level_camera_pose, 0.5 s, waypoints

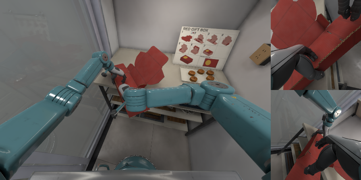R -53 418 291, 1 98 20, -40 -18 90, 83, tips 15 -2 124, 21 95 126, 4 96 125. L -128 480 474, -19 98 -3, -90 -19 -39, 51, tips 15 -16 124, 21 -82 125, 5 -81 125. Base. Head 0 50. Camera 1304, 0 77 64, 100 0 0
R487605323501598520460482590083t500500500i500500500m500500500 L468620368481598497410481461051t500500500i500500500m500500500 B500500500 E500500

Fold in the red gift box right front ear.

R478615309501598519460483590083i500498501 L466624368477597495411477461049t499500500i500501500m500502500
